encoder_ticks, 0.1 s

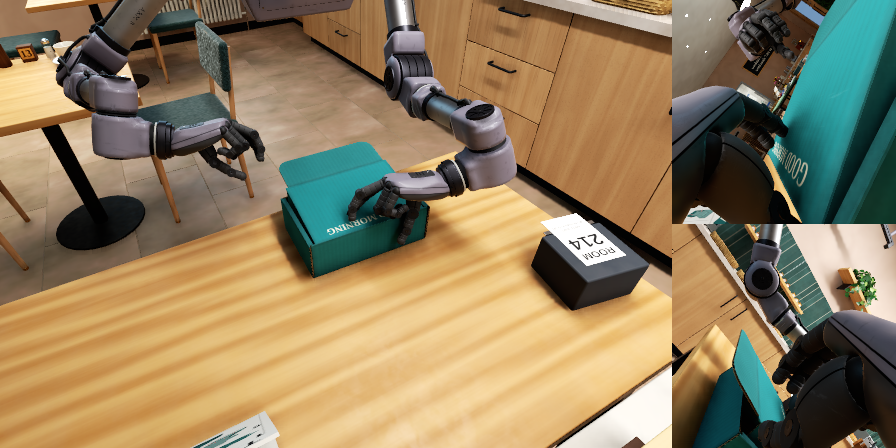R joints -4 53 118 122 -66 -88, 390 -222 154, 28 59 -76, -17 80 57, 34, tips 15 22 125, 23 71 125, 5 71 125, -11 40 66, -27 38 59. L joints 38 -9 63 64 -99 -102, 561 -29 75, 12 -59 -80, 42 76 -50, 90, tips 15 5 124, 25 -100 125, 5 -99 126, -11 -40 66, -27 -38 59. Torso joints 438. Base. Camera 1068 -271 567, -72 23 -66, 34 94 -4
2003,2650,3390,3432,1296,1048,34,15,22,125,23,71,125,5,71,125,-11,40,66,-27,38,59,2481,1946,2762,2781,925,882,90,15,5,124,25,-100,125,5,-99,126,-11,-40,66,-27,-38,59,438,0,0,2048

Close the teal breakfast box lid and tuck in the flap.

2022,2526,3413,3371,1231,1143,34,15,22,125,23,71,125,5,71,125,-11,40,65,-27,38,59,2479,1945,2764,2769,927,878,75,15,5,124,24,-88,127,5,-99,126,-11,-40,66,-27,-38,58,437,0,0,2048
